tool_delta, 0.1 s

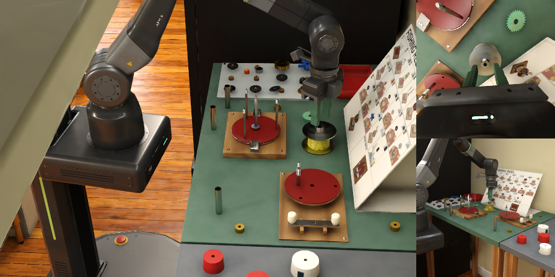R 242 960 1422, 0 100 0, 68 0 73, 36. Base. Camera 1041, -2 58 81, 100 4 0

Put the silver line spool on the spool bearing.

R501500508 B500500500
